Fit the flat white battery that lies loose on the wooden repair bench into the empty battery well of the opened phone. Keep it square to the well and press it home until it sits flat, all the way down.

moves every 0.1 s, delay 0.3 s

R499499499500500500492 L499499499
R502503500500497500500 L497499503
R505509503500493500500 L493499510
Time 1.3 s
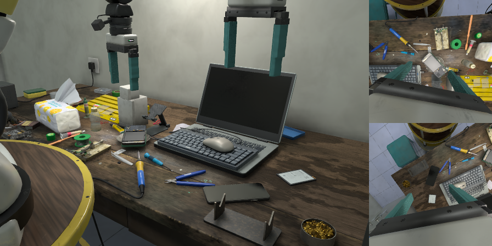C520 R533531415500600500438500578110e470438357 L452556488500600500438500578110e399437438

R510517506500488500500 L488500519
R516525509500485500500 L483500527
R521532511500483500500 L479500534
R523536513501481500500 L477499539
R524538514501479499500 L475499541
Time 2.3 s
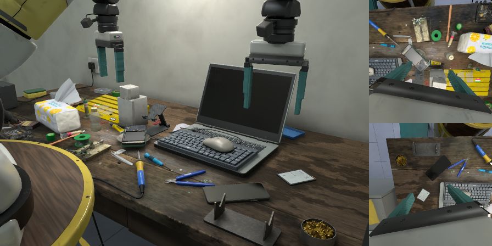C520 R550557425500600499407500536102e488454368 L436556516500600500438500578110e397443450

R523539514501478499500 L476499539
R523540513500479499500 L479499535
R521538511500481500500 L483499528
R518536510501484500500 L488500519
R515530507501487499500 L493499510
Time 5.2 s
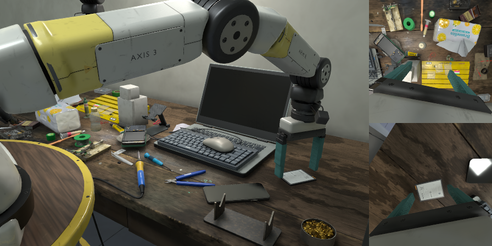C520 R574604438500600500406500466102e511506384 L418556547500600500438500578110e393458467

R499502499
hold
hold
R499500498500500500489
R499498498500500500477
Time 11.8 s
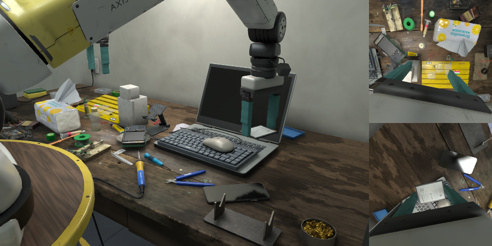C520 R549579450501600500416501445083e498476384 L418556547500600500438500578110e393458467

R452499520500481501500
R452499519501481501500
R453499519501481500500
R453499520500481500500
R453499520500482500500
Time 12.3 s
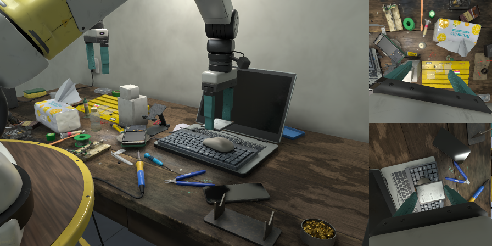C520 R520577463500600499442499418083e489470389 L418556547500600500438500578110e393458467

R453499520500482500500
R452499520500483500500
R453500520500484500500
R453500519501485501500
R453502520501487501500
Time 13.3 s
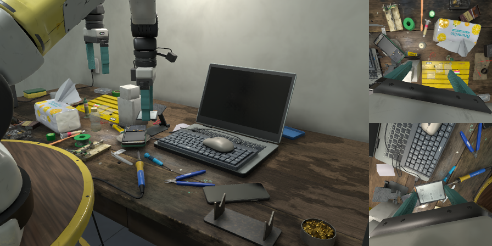C520 R467579486500600500502500400083e470472407 L418556547500600500438500578110e393458467

R484525510
R491518506
R497508502
hold
hold
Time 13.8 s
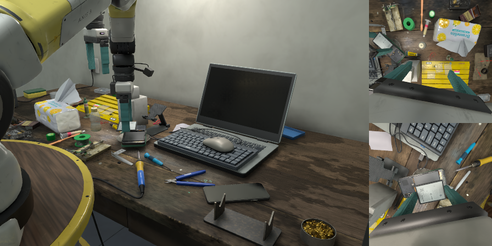C520 R451593496500600500508500400083e461484418 L418556547500600500438500578110e393458467

hold
hold
hold
R499499499
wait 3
R505500499
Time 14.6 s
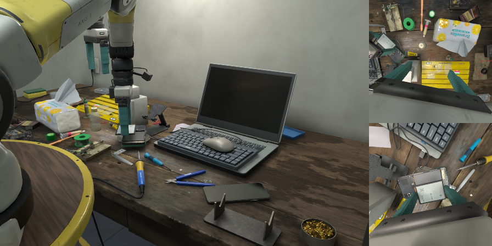C520 R450595497500600500508500400083e461485419 L418556547500600500438500578110e393458467

R510502499
R514504500
R515505500
R510506499
R504506499
R501505499
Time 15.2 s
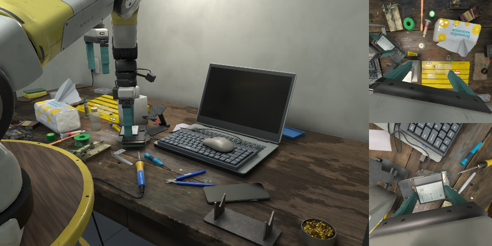C520 R454596497500600500508500400083e462487419 L418556547500600500438500578110e393458467

R500503499
R500503499
R500502498
R499501498
hold
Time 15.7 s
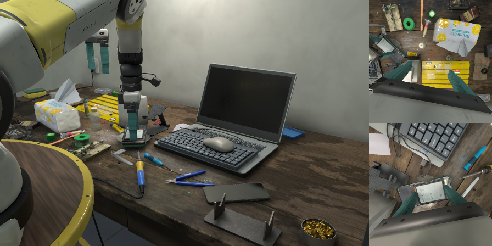C520 R457600498500600500508500400083e464489420 L418556547500600500438500578110e393458467

hold
R500500498
R500499498499500500510
R500499498499500500506
hold
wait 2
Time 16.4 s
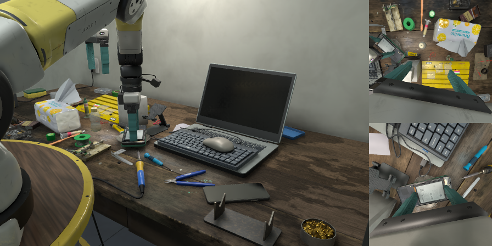C520 R457600498500600500508500400083e464490420 L418556547500600500438500578110e393458467

hold
R499498499
R499496499
R500493499500500500461
R500493499
R500495499
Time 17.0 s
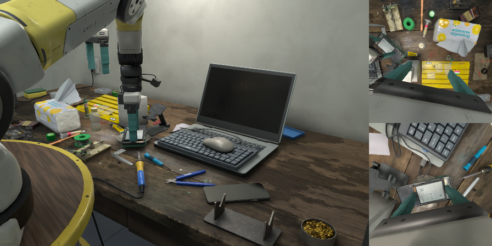C520 R457600497500600500508500400089e463490420 L418556547500600500438500578110e393458467

R500497498
R500498498
hold
R500499499501500500490
hold
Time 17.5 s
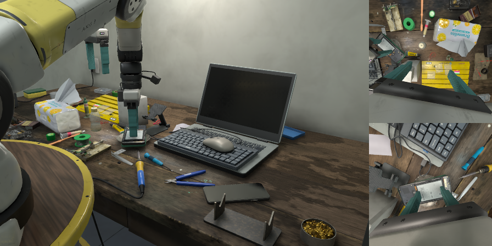C520 R457598498500600500508500400059e463489420 L418556547500600500438500578110e393458467

hold
R500501499
R500503499
R499505499
R499505498
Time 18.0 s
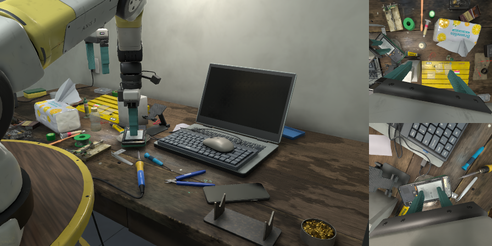C520 R457598498500600500508500400040e464488419 L418556547500600500438500578110e393458467

R500505498
R500505498
R500506498
R500508498
hold
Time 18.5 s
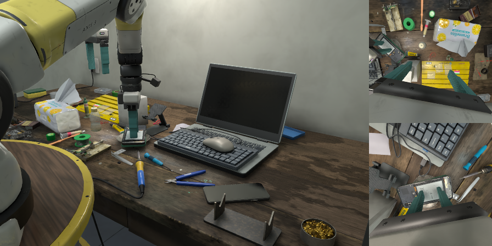C520 R456600498500600500508501400040e464489420 L418556547500600500438500578110e393458467

hold
R500502498
R500496498500499500540
R500484498500500500540
R500472499500500500540
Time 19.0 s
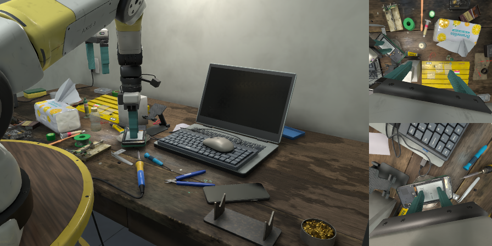C520 R456600498500600500508500400040e463490420 L418556547500600500438500578110e393458467

R500465499500500500540
R499462499500500500540
R499464498500500500530
R500470498
R500478499
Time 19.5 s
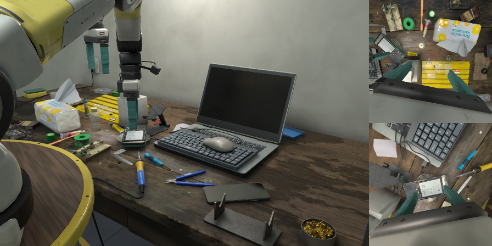C520 R457588498500600500508500400080e463484418 L418556547500600500438500578110e393458467

R500484499
R499492498
hold
hold
R500499499
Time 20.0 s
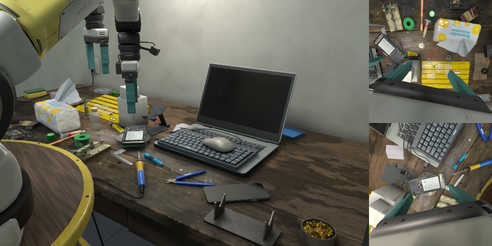C520 R457576498500600500508500400110e462478415 L418556547500600500438500578110e393458467

hold
hold
hold
hold
hold
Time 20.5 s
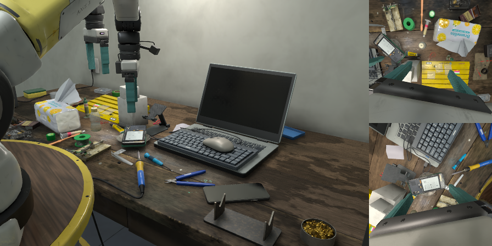C520 R457575498500600500508500400110e462477415 L418556547500600500438500578110e393458467

hold
hold
hold
hold
hold
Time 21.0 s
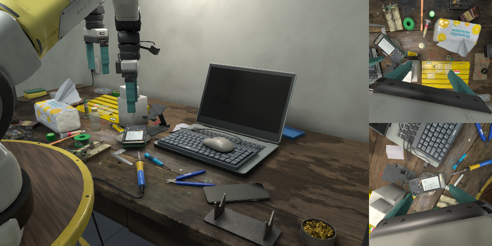C520 R457575498500600500508500400110e462477415 L418556547500600500438500578110e393458467

done
